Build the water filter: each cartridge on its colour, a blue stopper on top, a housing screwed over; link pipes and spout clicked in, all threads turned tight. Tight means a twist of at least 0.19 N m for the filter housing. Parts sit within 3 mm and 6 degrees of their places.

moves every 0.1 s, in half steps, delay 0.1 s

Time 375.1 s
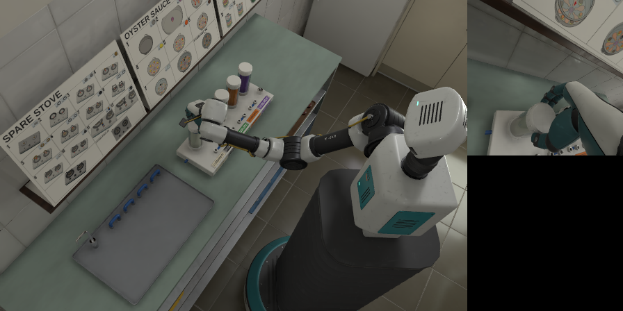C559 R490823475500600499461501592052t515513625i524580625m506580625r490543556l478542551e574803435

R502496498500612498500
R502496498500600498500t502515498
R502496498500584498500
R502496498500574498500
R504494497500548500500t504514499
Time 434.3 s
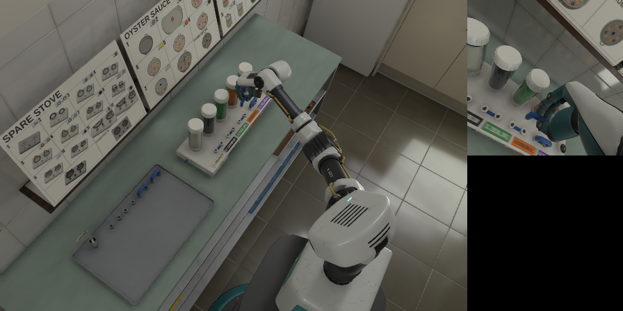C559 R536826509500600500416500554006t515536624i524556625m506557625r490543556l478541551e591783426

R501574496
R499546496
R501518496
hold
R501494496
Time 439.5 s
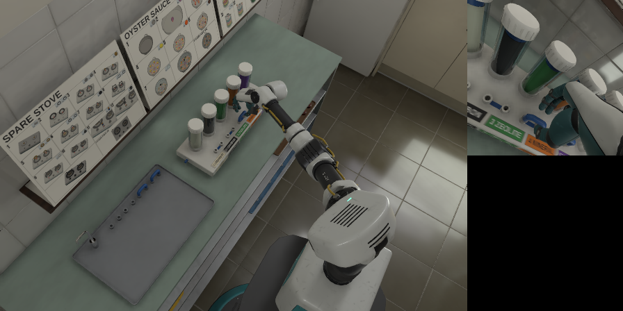C559 R536845510498600501418498557028t515525624i524568625m506568625r490541564l478540558e587787422

R499402482
R492416465498500498500r500500501
R485442434l501499501
R476460405
R470482383
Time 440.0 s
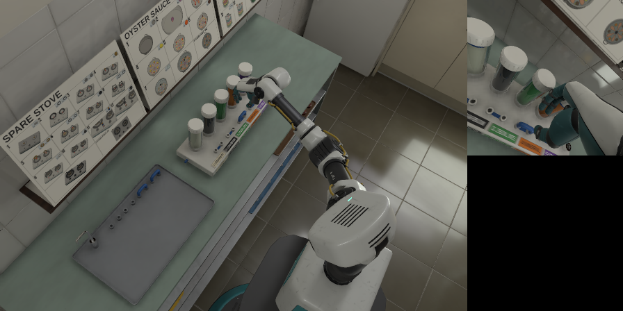C559 R535825504499600501418498557028t515525624i524568625m506568625r490540566l478540559e599786423

R468492382
R466504382
R460508385
R449512391498498498500
R438516399
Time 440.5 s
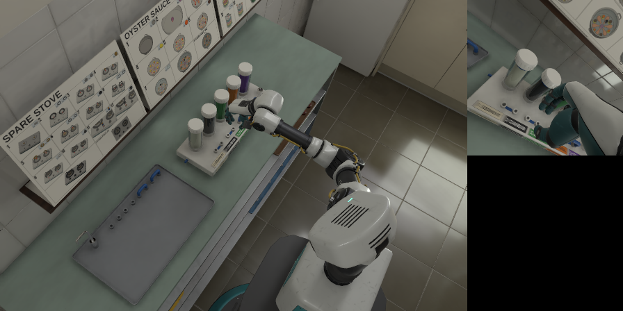C559 R527824476499600501418498557028t515525624i524568625m506568625r490540566l479539560e611792416

R422518412
R412522422
R400522438
R397526453
R391526466
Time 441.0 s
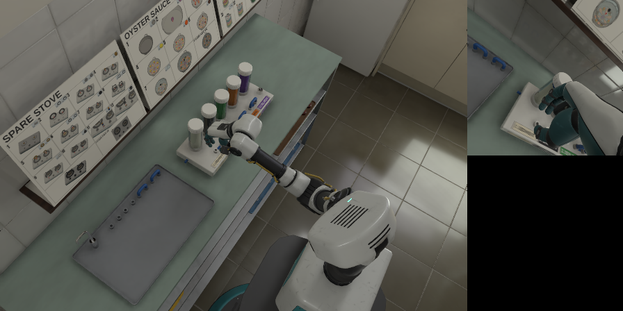C559 R507829455499600500418499557028t515525624i524568625m506568625r490540566l479539560e587811397

R388526474
R387526479
R389528478
R388532476
R391534478
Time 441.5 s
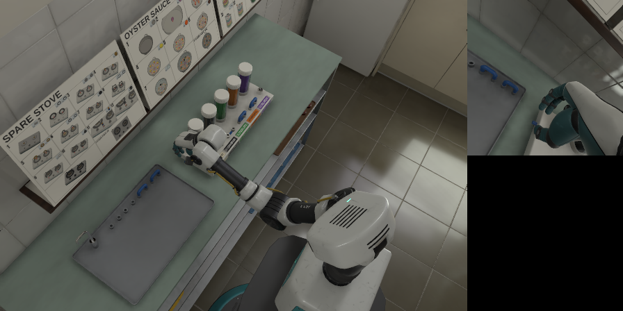C559 R479837448500600500418500557028t515525624i524568625m506568625r490540566l479539560e557809384

R399540477
R407544475
R433542479
R459530487
R485516494
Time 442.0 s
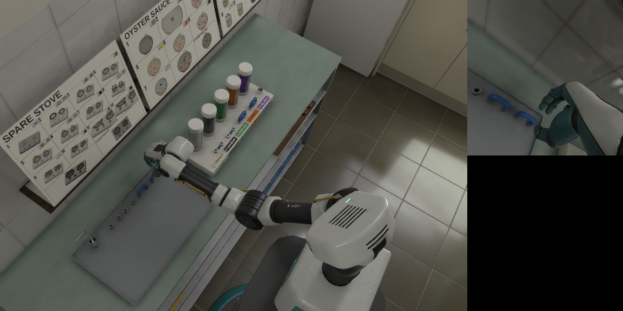C559 R455847442500600500417500556028t515525624i524568625m506568625r490540566l479539560e538797381

hold
R504498499500500500500
hold
hold
R502514500
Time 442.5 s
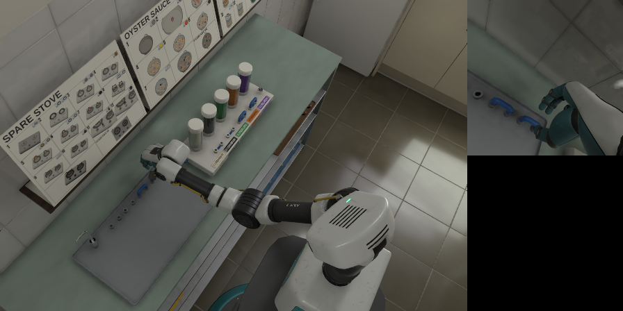C559 R453849442500600500417500556028t515525624i524568625m506568625r490540566l479539560e537796381

R502528500
R502534500
R500526500
R502520498
R502516498
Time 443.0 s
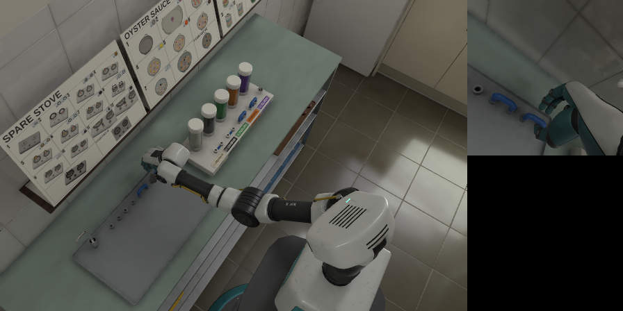C559 R453856443500600500417500556028t515525624i524568625m506568625r490540566l479539560e536795382

hold
hold
hold
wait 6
Rt500505500i500495500m500495500
hold
